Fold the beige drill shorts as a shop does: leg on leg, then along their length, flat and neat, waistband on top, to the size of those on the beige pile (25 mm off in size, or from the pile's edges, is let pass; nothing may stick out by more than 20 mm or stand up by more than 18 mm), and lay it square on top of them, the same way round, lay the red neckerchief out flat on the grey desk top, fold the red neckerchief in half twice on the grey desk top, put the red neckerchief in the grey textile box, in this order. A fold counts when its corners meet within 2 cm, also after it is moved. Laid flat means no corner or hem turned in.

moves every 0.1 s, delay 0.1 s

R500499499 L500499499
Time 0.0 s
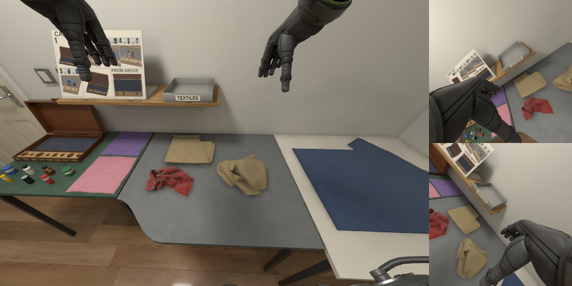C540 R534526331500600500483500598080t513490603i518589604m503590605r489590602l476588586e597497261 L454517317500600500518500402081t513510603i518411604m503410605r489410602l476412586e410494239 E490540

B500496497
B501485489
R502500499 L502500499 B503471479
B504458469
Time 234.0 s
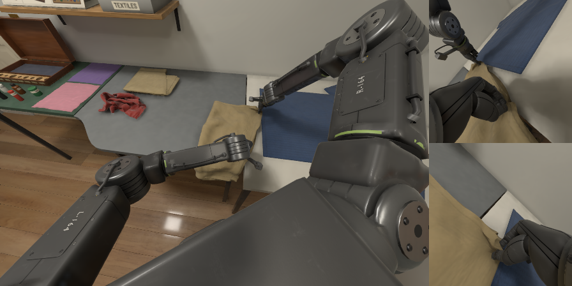C555 R562630392500600500520500598000t513531605i514543605m505538552r491536547l482535543e578529324 L533631324501600500450501414000t515462602i517451604m507455606r489458602l477456592e448586281 E474554

Rt500482499i499523500m500500507r500499505l500499504 Lt498521502i500486501m499486500r500481501l499482500
Rt500479500i499526500m500500507r500498506l500499505 Lt498525502i500485501m499484499r500486500l500485500
Rt500481500i499522500m500499503r500499504 L500499499i500490501m499488500
Rt500492500i500509500m500500503l501499502 Lr500495499l501495499
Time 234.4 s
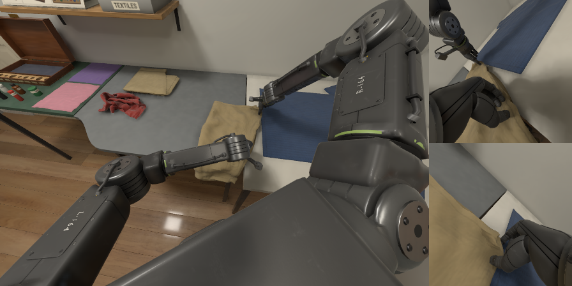C555 R562630392500600500520500598018t513518605i513560606m505537560r492534552l482534547e578529324 L533631324501600500450501414024t513477604i518439605m504442605r489441603l476439593e448586281 E474554

Rt500498500i500501500r500500502l500500501 Lt500505500i500499500m500498500
Rr500500501l500500501
Rt500501500
L500500499t500500501
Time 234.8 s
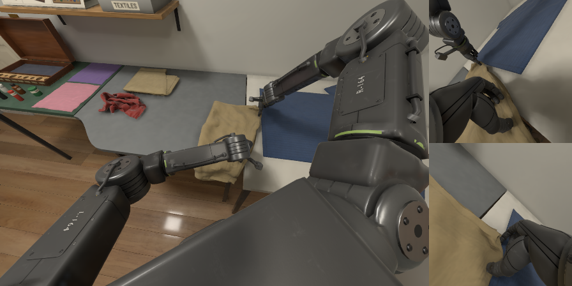C555 R562630392500600500520500598029t513511605i513568605m505537563r492534556l482533550e578529324 L533631324501600500450501414038t512487604i518436605m504437605r489436602l477434592e448586281 E474554

L500501499r500501500l500502500
Lt501494500i500502500m500501500r500505500l500505500
R499500498 L499501498t501489498i500505499m500503499l500505500
Lr500505500l500504500
L499501499t500495499i500503500m500503500r500503500l500503500
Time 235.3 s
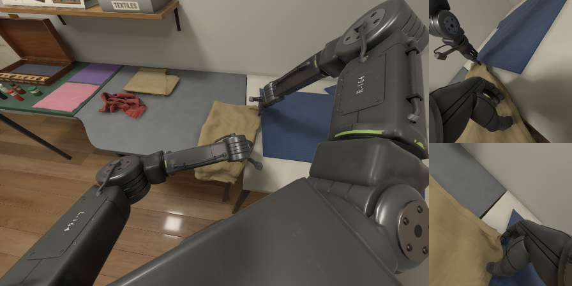C555 R562630392500600500520500598028t513511605i513568605m505537563r492534556l482533550e578529324 L533631324500600500450501414031t513482604i518438605m504438605r489440602l477439592e448586281 E474554

R500500499 Lt500500501r500503500l500503500
L500501499t500502501
Lm500501500r500502500l500503500
Lm500501500r500502500
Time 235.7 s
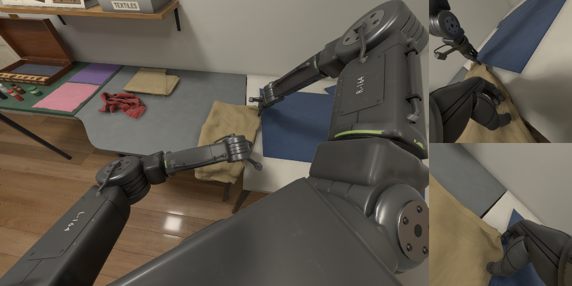C555 R561631392500600500520500598028t513511605i513568605m505537563r492534556l482533550e578530324 L533632324501600500450501414025t513478604i518441605m504440605r489444602l477442592e448587281 E474554

hold
Lt500502500
Lr500501500
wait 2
R499487499500497500500 L499488499
R499475499500494500500 L499476499500501501500
R498465499500491500500 L498467499
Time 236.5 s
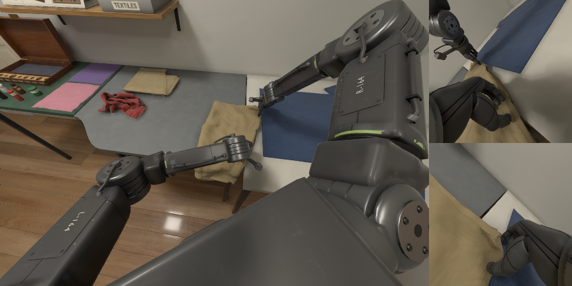C555 R561629392500600500518500598028t513511605i513568605m505537563r492534556l482533550e578527323 L533630324501600500450500414026t513480604i518441605m504441605r489447602l477444592e448585281 E474554

R498465498500490499500e501476489 L497465499t500504501i500497501m500497501r500491500l500492500e496477510
R497469499500489499500e504482489 L495470500t500505501i500495501m500495501l500490500e494473510
R495475498500488500500e506487491 L493476500i500496500m500496500r500492500e492476508
R494479497500488500500e505489492 L488481500500499500500t500502500r500496500e489483505
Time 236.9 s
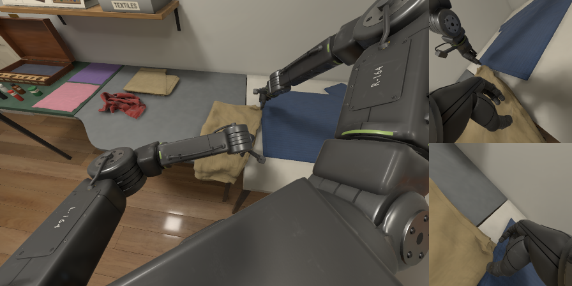C555 R561618392500600500507500600028t513511605i513568605m505537563r492534556l482533550e579520320 L532620325500600500449500414032t513483605i518438606m504439606r489440602l477438592e447579284 E474554

R493481496500487500500e503490493 L482483500500498500500e484482503
R491483494500487500500e502491493 L475485499500497500500e477480503
R490485493500487500500e501492494 L469486498500497500500e473482500
R488487492500487500500e504495494 L463488499500496500500e467484497
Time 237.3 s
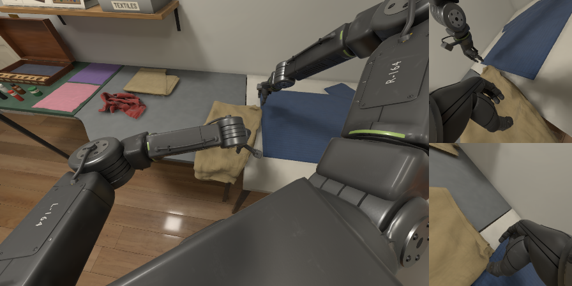C555 R558611391500600500490500599028t513511605i513568605m505537563r492534556l482533550e581516316 L525613325500600501451500413035t513485605i518437605m504437605r489436602l477434592e438571285 E474554

R487488491500486500500e510498493 L458489499500495500500e463480495
R486490489500487500500e516504493 L453491498499494500500e461481492
R486491488500487500500e520508492 L451492498499494500500e459486488
R485494487500488500500e518509494 L449494498499494500500
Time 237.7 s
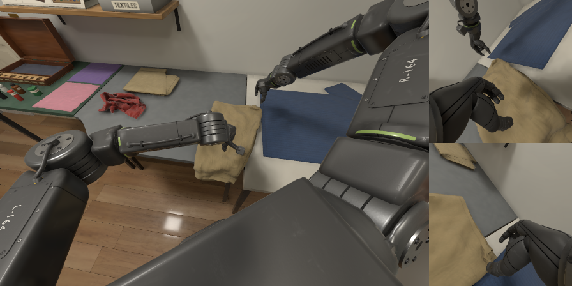C555 R554607388500600500474500597028t513511605i513568605m505537563r492534556l482533550e586516313 L510610325500600500457500410035t513485605i518437605m504437605r489436602l477434592e425565283 E474554

R485495488500488500500e514508495 L448496498500494501500
R486496488500489500500 L449497498500494501500
R487497489500490500500 L453498498500495501500
R491498492 L468499498500496500500
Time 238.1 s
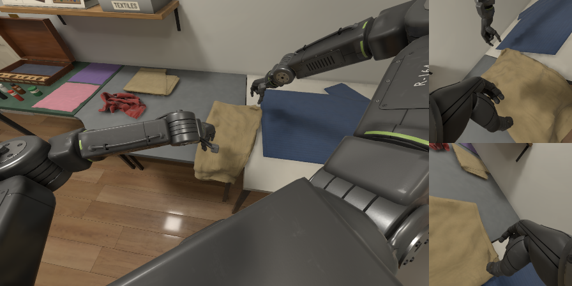C555 R550606385501600500462500592028t513511605i513568605m505537563r492534556l482533550e589517312 L495608324500600500462500407035t513485605i518437605m504437605r489436602l477434592e414564278 E474554

hold
L496500499
hold
hold
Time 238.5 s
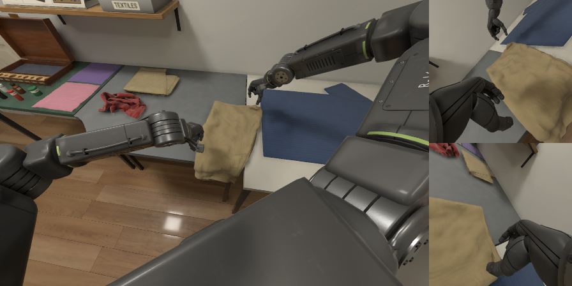C555 R548605384501600500457500590028t513511605i513568605m505537563r492534556l482533550e591518311 L487608324500600500466500406035t513485605i518437605m504437605r489436602l477434592e408564274 E474554

hold
hold
R499499498 L499499498
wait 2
R499499498
hold
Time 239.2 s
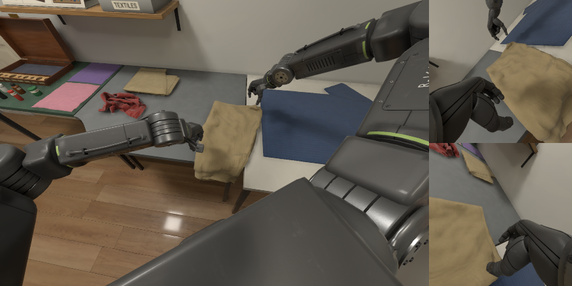C555 R547605384500600500457500590028t513511605i513568605m505537563r492534556l482533550e590518311 L486608324500600500466500406035t513485605i518437605m504437605r489436602l477434592e408564274 E474554

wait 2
R502498499
R507497500501502501500
R515494501501505501500
R524492501501508502500
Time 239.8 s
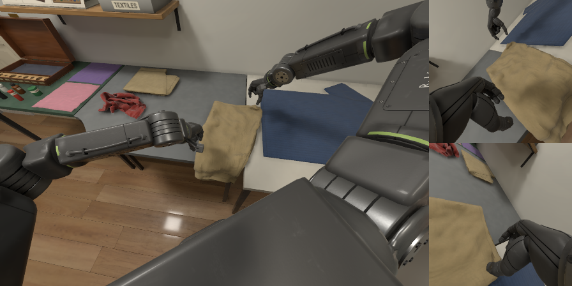C555 R548605384500600500457500590028t513511605i513568605m505537563r492534556l482533550e591518311 L487608324500600500466500406035t513485605i518437605m504437605r489436602l477434592e408563274 E474554

R533491500501511503500e520505485
R539492499501514504500e526509481
R543494497500516505500e529514478
R543498494499517506500e530519477
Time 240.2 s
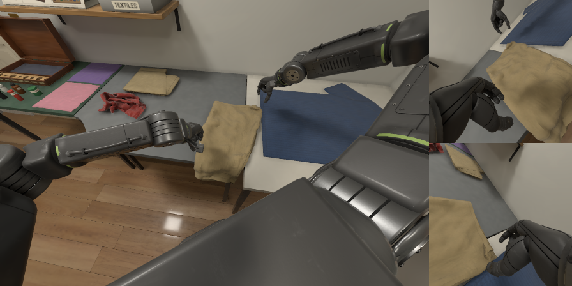C555 R559603384497600502469497595028t513511605i513568605m505537563r492534556l482533550e598520306 L487608324500600500466500406035t513485605i518437605m504437605r489436602l477434592e408564274 E474554

R540504492498518508500e530525477
R533512489497518510500e529532479
R523519489496517512500e526540483
R508525489495515513500e522547487
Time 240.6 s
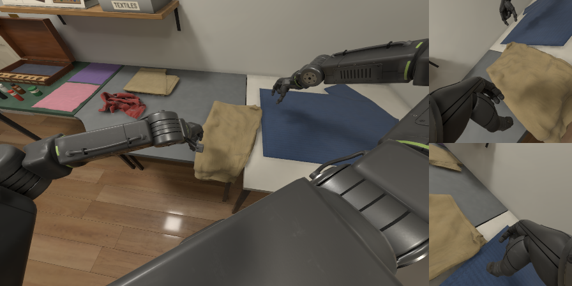C555 R573604382487599501490497599028t513511605i513568605m505537563r492534556l482533550e609527297 L486608324500600500466500406035t513485605i518437605m504437605r489436602l477434592e408564274 E474554

R492529491493512514500e516552493
R474530494493508514500e508556503
R456527497493505513500e499554511
R440522500494501512500e491552520
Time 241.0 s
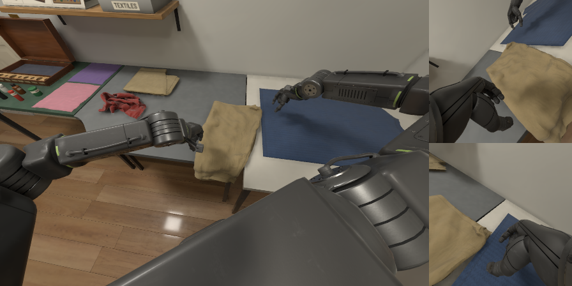C555 R570615379468595497507506600028t513511605i513568605m505537563r492534556l482533550e615549295 L486608324500600500466500406035t513485605i518437605m504437605r489436602l477434592e407564274 E474554

R429515502494498510500e482546527
R422507503496494507500e475536532
R418500503498490502500e468524538
R420495501501487497500e464515539
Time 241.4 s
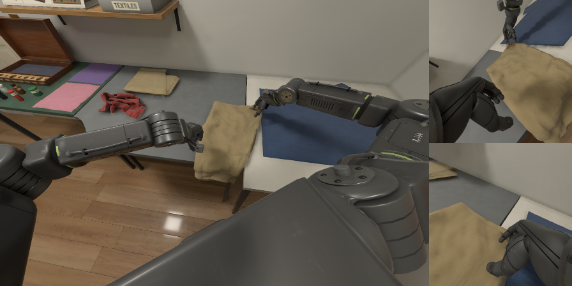C555 R548620380458590490504513599028t513511605i513568605m505537563r492534556l482533550e610561302 L486608324500600500466500406035t513485605i518437605m504437605r489436602l477434592e407564274 E474554

R425492499503485492500e462503539
R434489497505484489500e461494537
R444486498507484487500e461486534
R454483499509485485500e465482528
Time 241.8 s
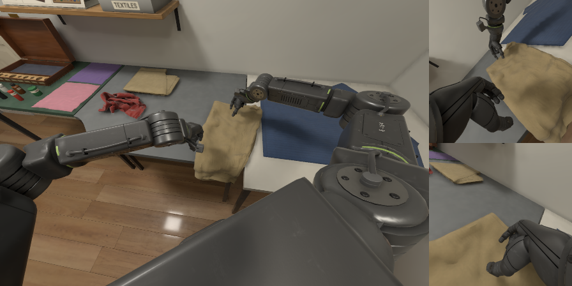C555 R522619380467593485488512599028t513511605i513568605m505537563r492534556l482533550e597563315 L486608324500600500466500406035t513485605i518437605m504437605r489436602l477434592e408563273 E474554

R463481500509486485500e467478524
R472481501510489485500e470477520
R479482503509491487500e476477515
R485484503508493489500e479480510
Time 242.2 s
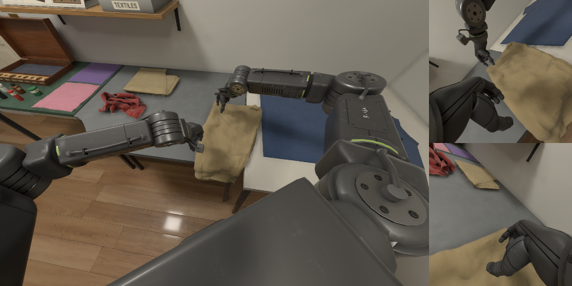C555 R508613380487599491472505596028t513511605i513568605m505537563r492534556l482533550e586556324 L487608324500600500466500406035t513485605i518437605m504437605r489436602l477434592e408563274 E474554

R490486503507495491500e483483508
R494489501505497494500
R497493500
R498497499501499499500
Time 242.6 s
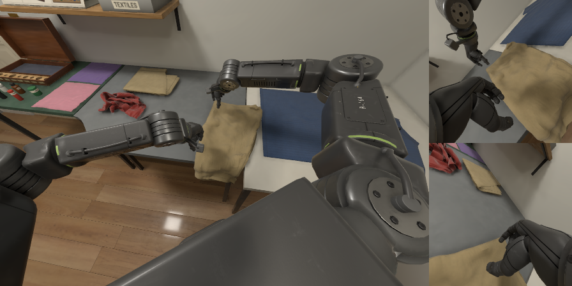C555 R505608382499600499466500594028t513511605i513568605m505537563r492534556l482533550e580549327 L487608324500600500466500406035t513485605i518437605m504437605r489436602l477434592e408563274 E474554

hold
hold
hold
Rt500498500i500503500m500500503r500500501
Rt500491501i501510501m499501517r500498510l501498504
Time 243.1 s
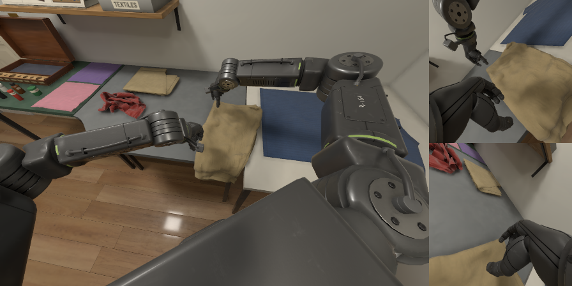C555 R504608382500600500465500594029t513511605i513568605m505537564r492534556l482533550e580549327 L487608324500600500466500406035t513485605i518437605m504437605r489436602l477434592e408563274 E474554

Rt500484500i503514501m498518535r498510534l501500521
Rt500482498i505517498m498546536r498534544l498520538
Rt500487498m499545523r497555532l493550532
Rm500530506r499540513l494552512
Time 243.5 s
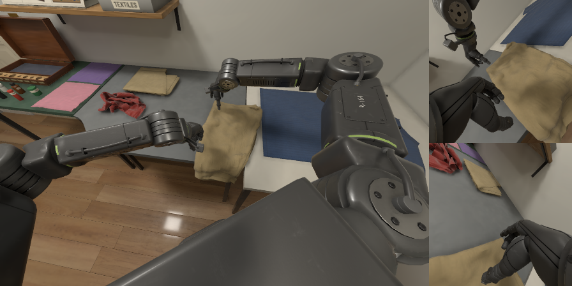C555 R504608382500600500465500594069t513494604i517585606m503566604r489553598l481542584e580549327 L487608324500600500466500406035t513485605i518437605m504437605r489436602l477434592e408563274 E474554

Rm500515500r500525500l497530497
Rr501510498l500512495
Rt500503501i500499500m500496500r501500499l500496502 L500500499
R499503499500501500500t500508501i500494500m500488500r500491499l500490503 L500503500
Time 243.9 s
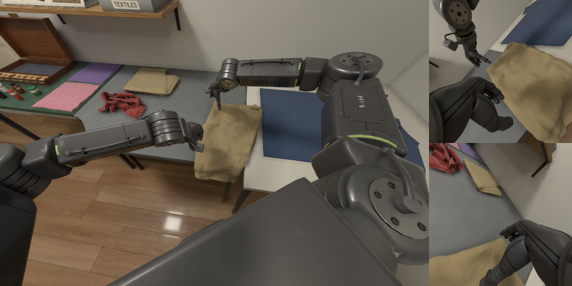C555 R504608382500600500465500594080t513489603i518585606m503589605r489589602l477583588e580549327 L487608324500600500466500406035t513485605i518437605m504437605r489436602l477434592e408563274 E474554

R498507499500502500500t500513501i500491500m500489500r500489500l500489503 L501508502500499500500
R498511499500503499500t500513500i500493499m500488500r500489500l500493501 L502512503500498500500
R497513499500504499500t500511500i500492499m500488500r500488500l500495500 L503514503500498500500
R497515499500504500500t500512500i500491500m500488500r500488500l500495500 L503515503500498500500
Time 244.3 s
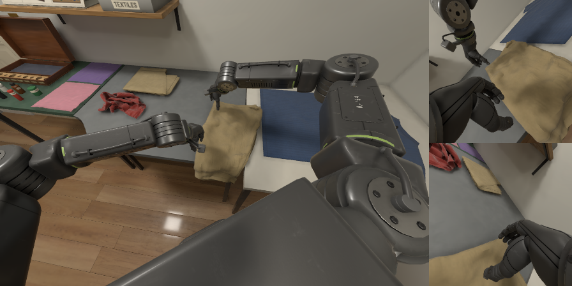C555 R504611382500600499468501595054t513505604i518574606m503571606r490573602l477570592e578551328 L487612325500600500467500405035t513485605i518437605m504437605r489436602l477434592e409566274 E474554

R497516499501504500500t500506500i500489500m500495500r500495500l500496500 L503515504500498500500
R497516499501504500500t500504500i500495500m500496500r500495500 L503516504500497500500
R497516500501504500500t500503500i500496500 L503516504500497500500
R497516500500504500500t500504500l500499500 L503516504501497500500e507507502
